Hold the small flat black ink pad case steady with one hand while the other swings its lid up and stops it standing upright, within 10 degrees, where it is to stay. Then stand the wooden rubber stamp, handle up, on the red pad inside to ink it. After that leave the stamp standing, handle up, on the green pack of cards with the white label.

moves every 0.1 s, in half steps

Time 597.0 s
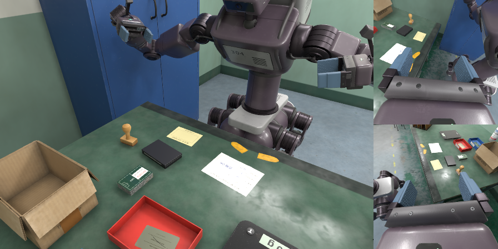C534 R450559497553531421424476440094e446601596 L587564414411524538539499592094e695591437

R500500500500500500494
R505504484499498507500 L489502497
R510508459497494520500 L472504489499502498500
R515516425493486535500 L450510481496502497500
R522522399491480549500 L434514475496502497500
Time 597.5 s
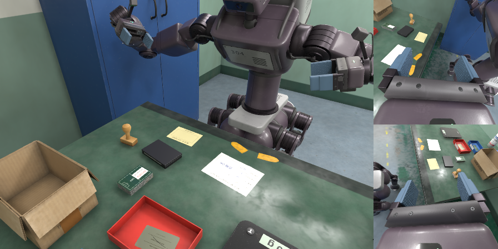C534 R452561486552537423433461436088e441597592 L580565412412526539540500592094e693588430

R526526388491478556500 L426514473496504497500
R527526390490474559500 L427514472496504497500
R521524404491474552500 L436514476495502498500
R515518427493480539500 L450512481496502497500
R511514447495484530500e475422464 L461508486e476460463
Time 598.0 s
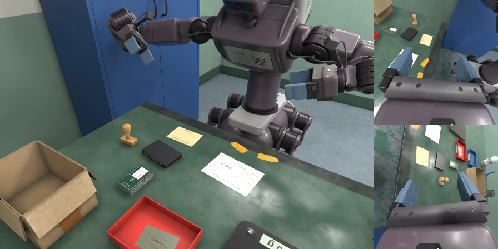C534 R458567462547554430470435430088e426575576 L564569406414529541543501590094e684577413

R509514453496484527500e480424465 L465506489497500499500
R508514453496484527500e483436457 L467508488497500499500
R509514455496484527500e483476448 L467508488497502499500
R507514456497484524500e482518438 L465508489497502499500
R509514455497482524500e483538428 L465508489499502498500
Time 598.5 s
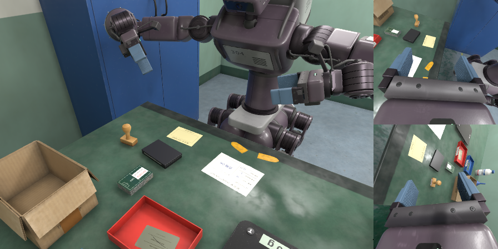C534 R460571451544562435497429430088e421565564 L554570403414531542545503589094e678568405

R509514455498482526500 L466510486498502496500
R510512459498482526500 L467508488
R509512464497482521500 L470508490497502499500
R506514468498484519500 L473508491497502499500e477456481
R507514470498484519500 L473508491
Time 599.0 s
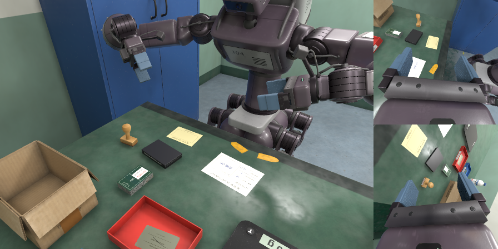C534 R462574441540570440522430433088e419572547 L546573400416533543547503588094e671558398

R508510471498484519500 L473506491499500498500
R508510471498484519500e498506474 L474506489497500499500e473478482
R507512470498484519500e502506456 L476508488
R507512470498482519500 L473508491497502499500
R507518470500480518500 L469514489498502496500
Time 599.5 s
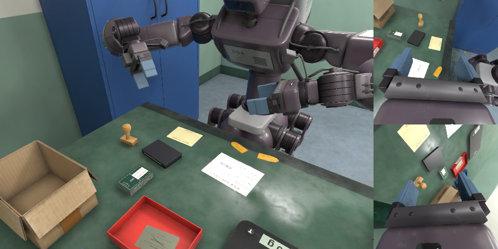C534 R464578433537575445544434439088e419575535 L539575398417534543548504588094e664554393

R504514469500480518500 L467508488
R509510473499480521500 L471506492497502499500
R509518464499476525500 L463512490497504499500e460558473
R509530451501462533500 L442522483496504497500e437572465
R510538441503450541500 L426528479495504496500
